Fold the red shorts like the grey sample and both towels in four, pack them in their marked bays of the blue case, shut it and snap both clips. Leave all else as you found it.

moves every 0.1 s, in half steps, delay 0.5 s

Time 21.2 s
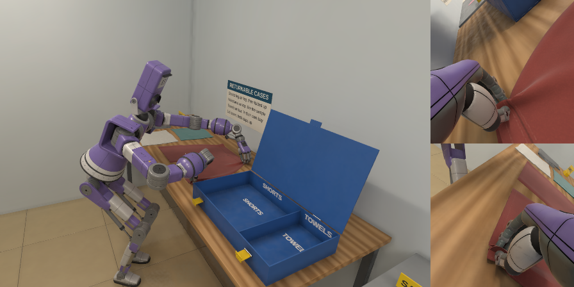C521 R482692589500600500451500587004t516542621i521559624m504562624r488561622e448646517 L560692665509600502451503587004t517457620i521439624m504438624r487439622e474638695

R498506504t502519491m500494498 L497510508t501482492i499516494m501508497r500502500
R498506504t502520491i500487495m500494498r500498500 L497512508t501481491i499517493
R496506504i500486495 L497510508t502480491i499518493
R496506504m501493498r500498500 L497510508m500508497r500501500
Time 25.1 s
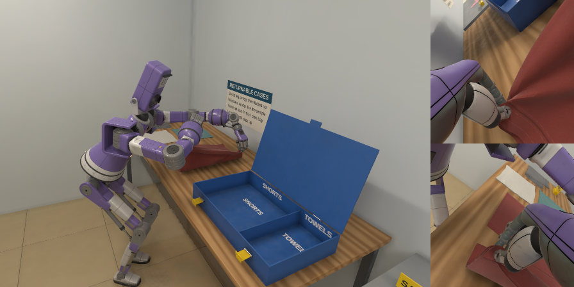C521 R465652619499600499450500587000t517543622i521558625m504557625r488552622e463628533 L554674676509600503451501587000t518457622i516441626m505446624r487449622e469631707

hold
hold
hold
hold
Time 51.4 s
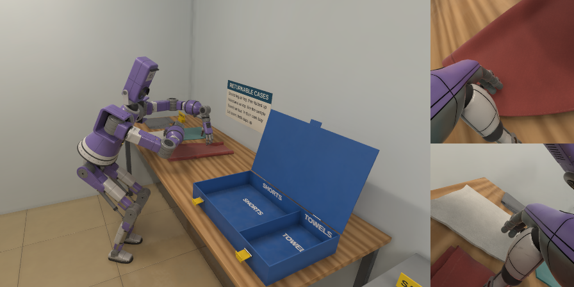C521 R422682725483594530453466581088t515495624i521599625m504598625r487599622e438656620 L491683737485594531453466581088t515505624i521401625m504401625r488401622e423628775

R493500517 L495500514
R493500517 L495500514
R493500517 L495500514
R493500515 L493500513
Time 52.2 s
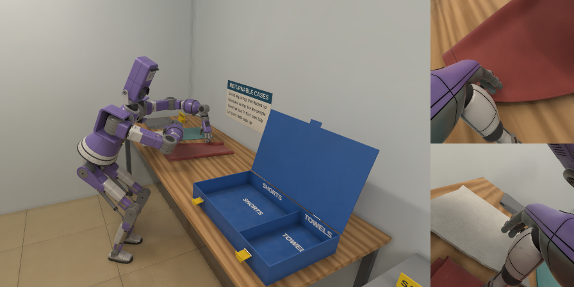C521 R419682732483594530453465581088t515495624i521599625m504598625r487599622e439652626 L489682743485594531453466581088t515505624i521401625m504401625r488401622e420628778

R493504515 L493502515
R493504517 L493502515
R493502515 L493502513
R495502508
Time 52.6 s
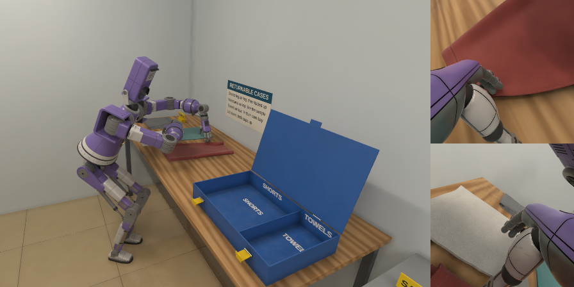C521 R417682735483594530453465581088t515495624i521599625m504598625r487599622e439652629 L487682746485594531453466581088t515505624i521401625m504401625r488401622e418628779

L498500502
hold
hold
R509486489494512499500t500502500i500499500m500499500r500498500 L500486498496492496500t500497500i500502500m500501500r500501500
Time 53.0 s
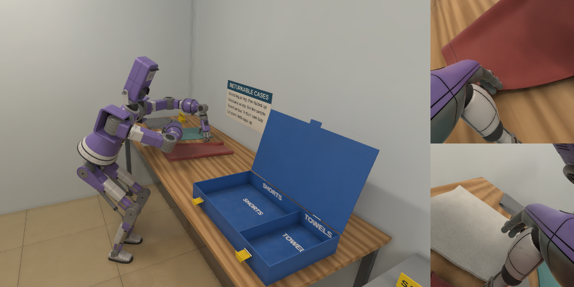C521 R416683739483594530453465582088t515495624i521599625m504598625r487599622e438653633 L486682749485594531453466581088t515505624i521401625m504401625r488401622e416628780

R516472477488526499500t500507501i500496501m500498500r500497500 L500474496491484493500t500492501i500505501m500503500r500503500
R520466470486532499500t500501500i500498500m500499500e526440470 L500468494489480491500t500499500i500501500m500501500
R520466470486532499500t500507501i500496500m500497500r500497500e522438472 L500468494489480491500t500493501i500505501m500503500r500504500
R520468472484530499500t500500499i500501499r500499500e516444479 L500468496489482491500t499501499i500500499r500501500
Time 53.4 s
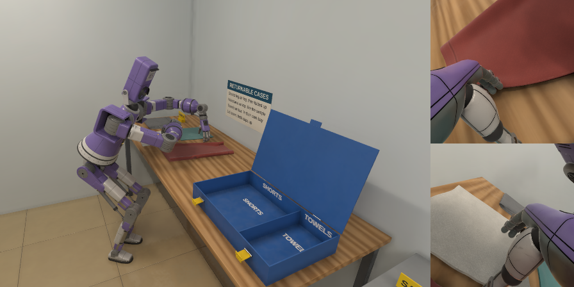C521 R415683740483594530453465581088t515495624i521599625m504598625r487599622e438653634 L485682750485594531453466581088t515505624i521401625m504401625r488401622e415628781

R520468472484530499500t500502499i500497499m500495500r500497500e512446481 L500468496489482491500t500498500i500501500r499503500
R520468472484530499500t500505500i500497500m500497500e511448483 L500470494489480491500t500489500i500506500m500504500
R522468472486530499500t500501500i500498500r500499500e507452487 L500468494489480491500t500498500i500504500m500504500r500504500
R522466472486530499500t500504500i500497500m500499500r500497500e505452488 L500468494489480491500t500496500i500503500m500502500
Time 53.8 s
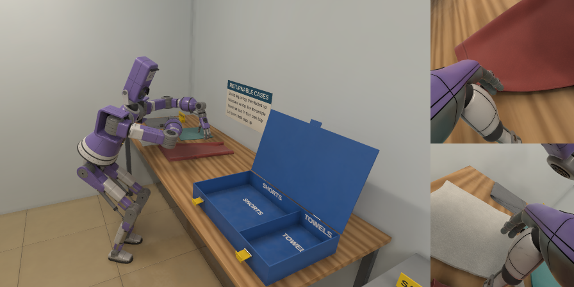C521 R419678735488596525469473591083t515499625i521596626m504597625r487596622e441645629 L485677748487596524442473577082t515501625i521404626m504403625r488404622e412627782

R518468474486528499500t500499500i500498500m500498500e503454490 L500472494491482491500t500504499m500502500r500501500
R511480483490518501500 L500482496494488495500
R505494494 L500494500498496498500
hold
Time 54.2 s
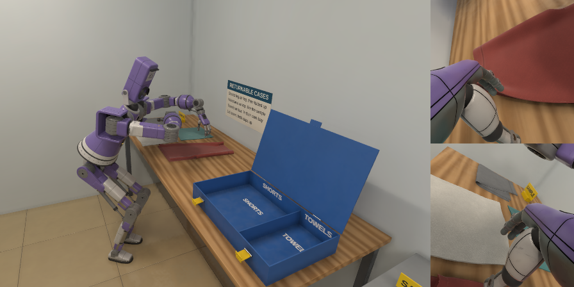C521 R423671728494599516490484598075t515503624i521593625m504593625r487594622e444634625 L486671747491598515430483570071t515494625i521409626m504407625r487407622e407625785

R500500500500500500500 Lt500501500
hold
hold
B500499501
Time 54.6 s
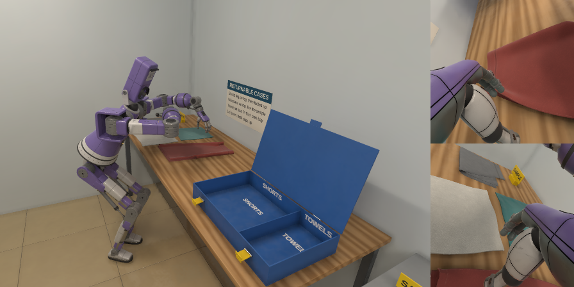C521 R426666724495600509506491599073t515503625i521590625m504591625r487591622e445625623 L486666746495600509423491563071t515496624i521409626m504409625r487408622e403624786

B502496507
B504491520
B507485535
B510479549
B512474560
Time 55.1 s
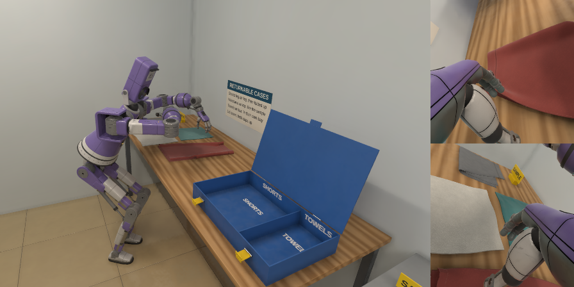C521 R426666724495600509506492599073t515503625i521590625m504591625r487591622e445625622 L486666746495599509423491563073t515497624i521409626m504409625r487408622e403624786

B514470568
B516468572
B516468575
B516468575
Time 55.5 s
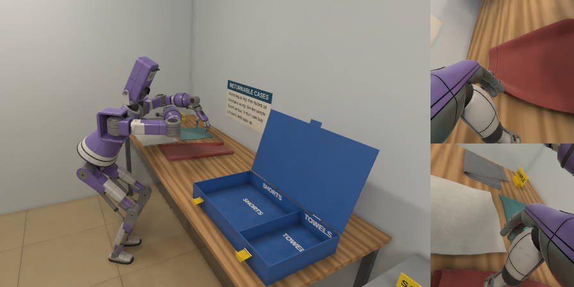C521 R424666724495600508500492600073t515503625i521590625m504591625r487591622e448625624 L482666750494599508420490559073t515497624i521409626m504409625r487408622e398624785

B515470570
B514472564
B511477554
B509482543
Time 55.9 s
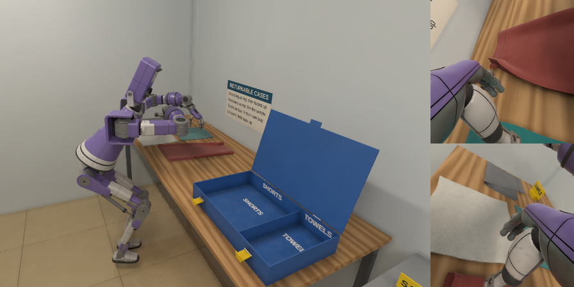C521 R417666725493600507481492598073t515503625i521590625m504591625r487591622e460625631 L469666761493599507410491542073t515497624i521409626m504409625r487408622e379624780

B506488529
B503494514
hold
hold
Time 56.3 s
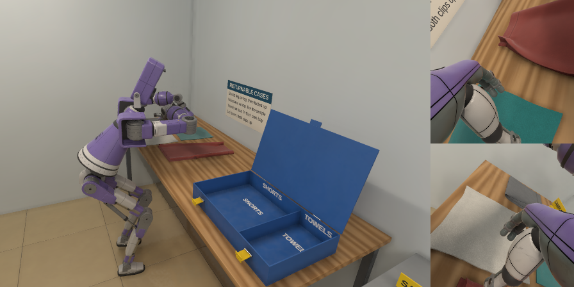C521 R409666724492600506461492592073t515503625i521590625m504591625r487591622e470625641 L453666770492599506403491522073t515497624i521409626m504409625r487408622e361624770

hold
hold
R541500483500512500500m500499500 L517500487500498498500t500499500
R579500465500524500500t500503500i500498500r500499500 L532500475498494496500t500496500m500501500r500502500
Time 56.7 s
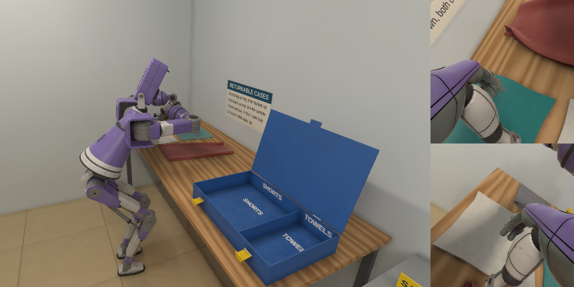C521 R406666723491600505453491588073t515503625i521590625m504591625r487591622e475625647 L445666773491599505401491513073t515497624i521409626m504409625r487408622e353624765

R599500458500530500500t500508500i500495500m500498500 L542500468498492496500t500491500i500503500m500502500
R597502460500530500500t500500499i500499500m500499500r500498500 L542500470500492496500t500498500i500499500m500501500
R597502464500530500500t500504500i500497500m500497500 L542502472500494494500t500501500i500501500m500501500
R595502466498530500500t500498500i500501500m500499500e526494426 L544502472498494494500t500503500i500501500m500501500r500501500
